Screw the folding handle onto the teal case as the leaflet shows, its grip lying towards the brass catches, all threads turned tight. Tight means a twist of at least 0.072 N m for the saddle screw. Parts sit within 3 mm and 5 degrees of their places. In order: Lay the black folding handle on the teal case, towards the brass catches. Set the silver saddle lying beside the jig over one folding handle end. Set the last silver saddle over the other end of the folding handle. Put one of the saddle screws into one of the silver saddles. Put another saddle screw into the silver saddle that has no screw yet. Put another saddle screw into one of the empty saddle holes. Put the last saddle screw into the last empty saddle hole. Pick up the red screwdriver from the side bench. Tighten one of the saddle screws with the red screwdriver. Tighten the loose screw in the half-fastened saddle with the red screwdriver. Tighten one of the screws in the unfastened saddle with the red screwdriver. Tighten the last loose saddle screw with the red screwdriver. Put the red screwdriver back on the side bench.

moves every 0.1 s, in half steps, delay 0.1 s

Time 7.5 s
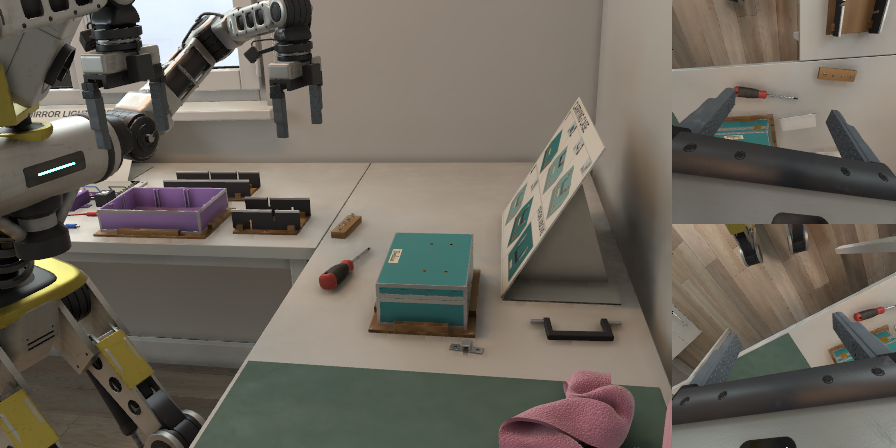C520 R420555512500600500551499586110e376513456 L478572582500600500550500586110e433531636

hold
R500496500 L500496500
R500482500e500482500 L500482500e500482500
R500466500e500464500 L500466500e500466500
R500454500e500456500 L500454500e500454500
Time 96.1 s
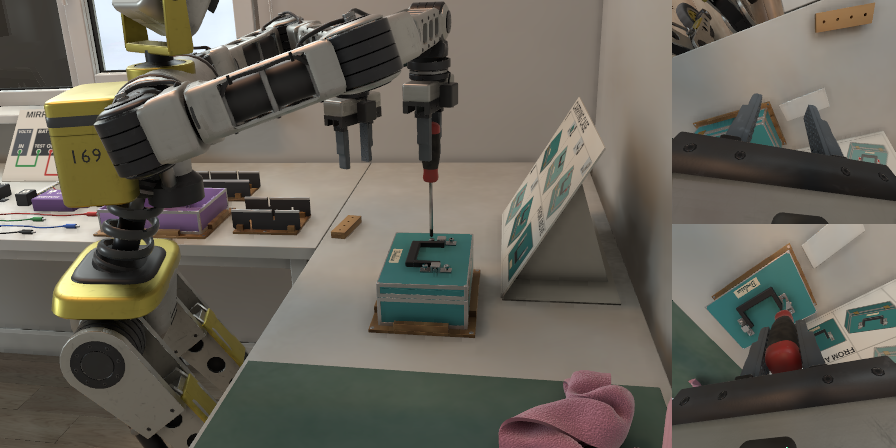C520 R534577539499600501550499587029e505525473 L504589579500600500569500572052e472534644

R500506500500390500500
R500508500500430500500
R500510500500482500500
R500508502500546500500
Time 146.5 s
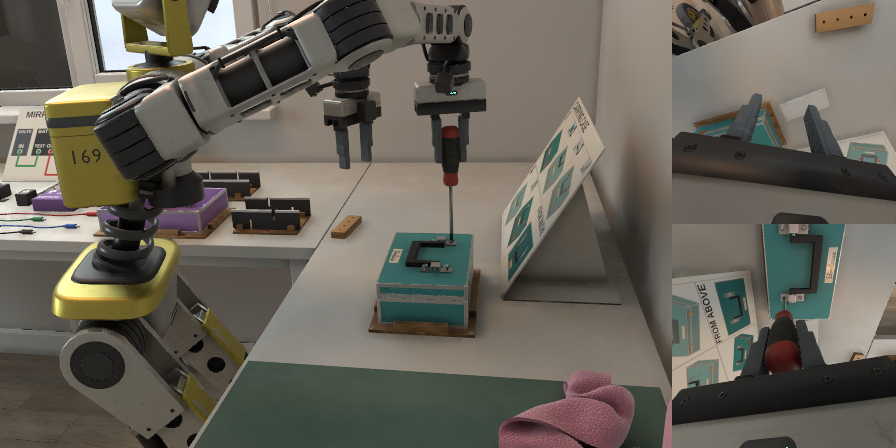C520 R542579537501600499400501502029e502518478 L504589579500600500569500572052e472533644

R502496500500452500500
R502490500500402500500
R502490500500384500500e502504494
R500494500500384500500
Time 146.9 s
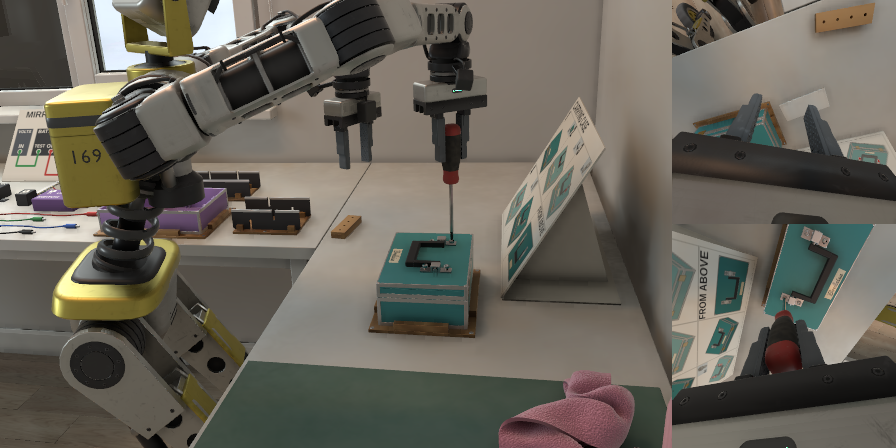C520 R543578537501600500410501457029e503519477 L504589579500600500569500572052e472533644

R500498500500382500500
R500500500500382500500
R500500500500382500500
R500500500500382500500
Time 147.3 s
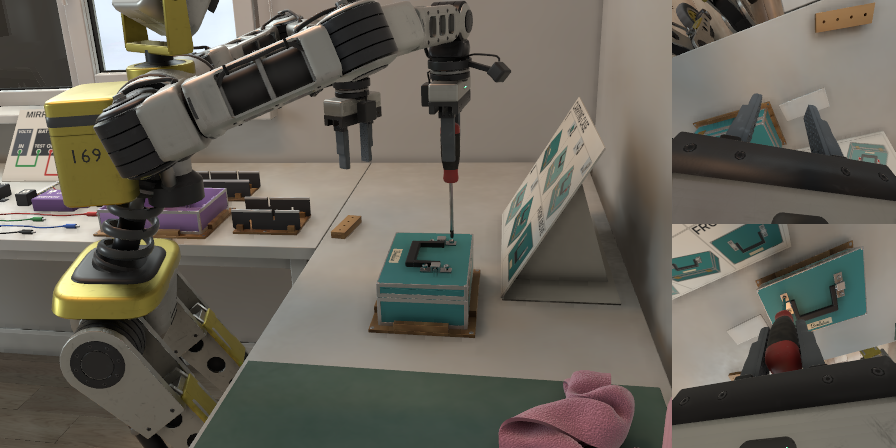C520 R543578537501600500475501403029e504521476 L504589579500600500569500572052e472533644

R500500500500382500500
R500500500500382500500
R500500500500382500500
R500500500500384500500
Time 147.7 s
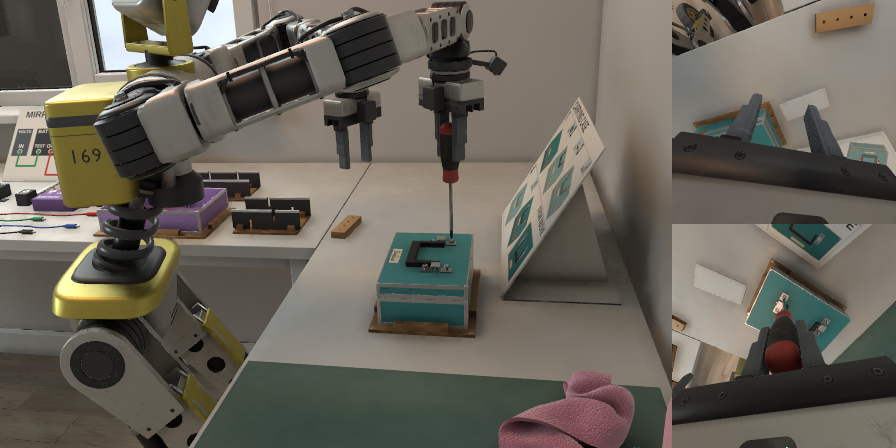C520 R543578537500600501559500419029e505525475 L504589579500600500569500572052e472533644

R500500502500384500500
R500500500500382500500
R500498500500382500500
R500500500500382500500
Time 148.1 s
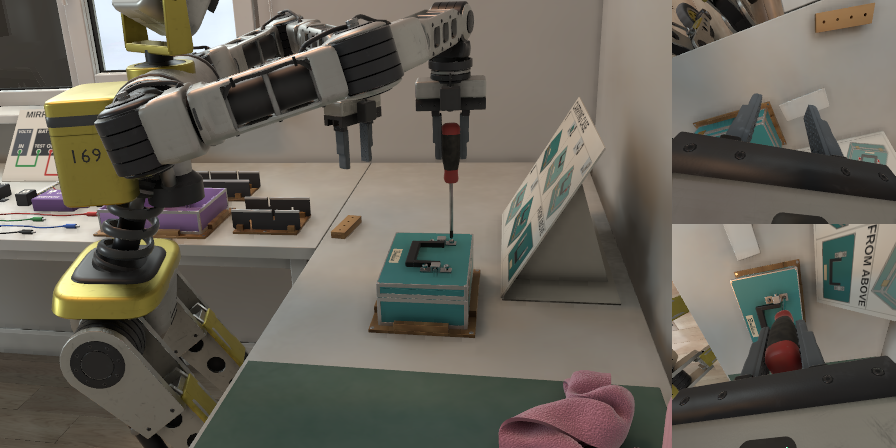C520 R543578537500600501598500483029e506527475 L504589579500600500569500572052e472533644

R500500500500382500500
R500500500500382500500
R500500500500382500500
R498500502498382500500
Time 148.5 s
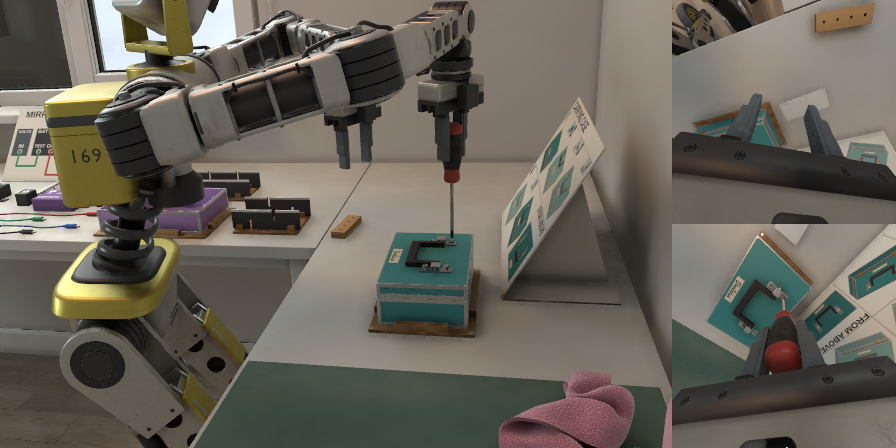C520 R543578537499600501569500573029e506530475 L504589579500600500569500572052e472533644

R498502500498382500500
R500504500500390500500
R500508500500430500500
R500510500500482500500e500498500
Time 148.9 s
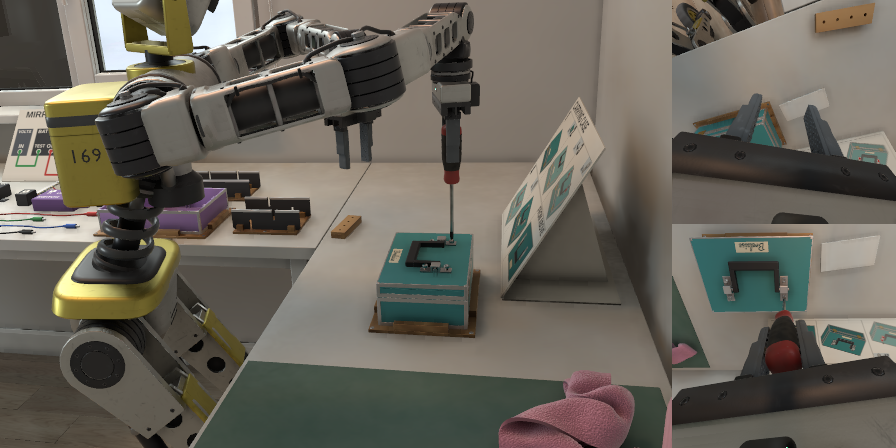C520 R543578537500600500494500600029e507531476 L504589579500600500569500572052e472533644

R500508500500544500500
R500504500500594500500
R500504500500616500500
R500504500500618500500
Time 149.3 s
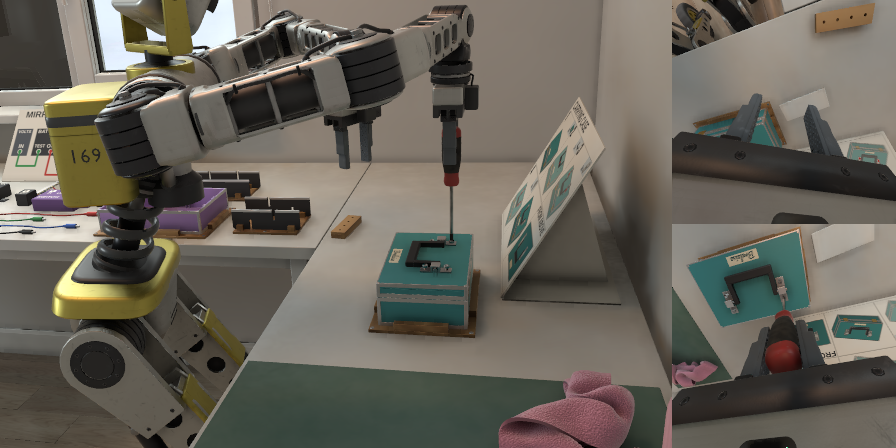C520 R543579537499600500535500594029e506531476 L503589579500600500569500572052e472533644

R500504500500618500500
R500504500500620500500
R500504500500620500500
R500504500502620500500
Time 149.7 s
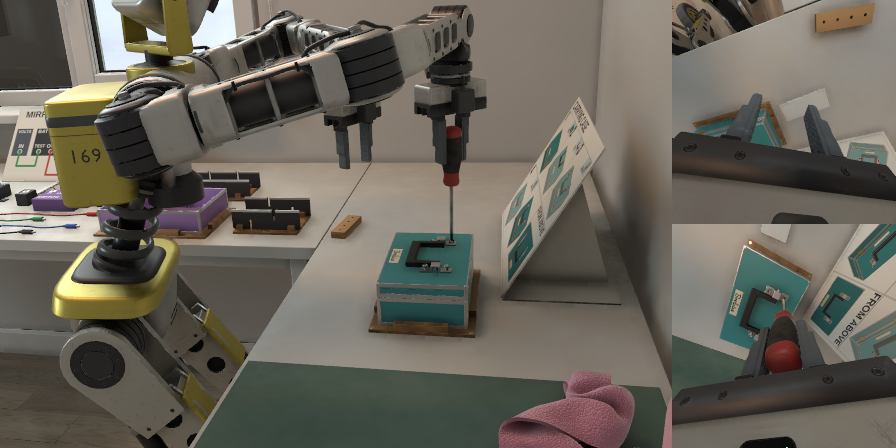C520 R543579537500600500594500534029e506529475 L503589579500600500569500572052e472533644

R500504500502620500500
R502504500502620500500e496486496
R502504500500620500500
R500504500500618500500
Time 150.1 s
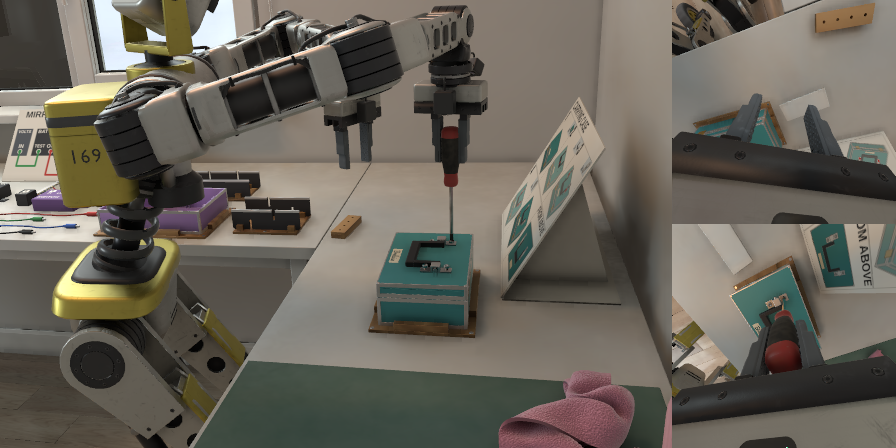C520 R543579537500600501586500449029e506527475 L503589579500600500569500572052e472533644

R500504500500618500500
R500504500502620500500
R500504500500620500500
R500504502500618500500
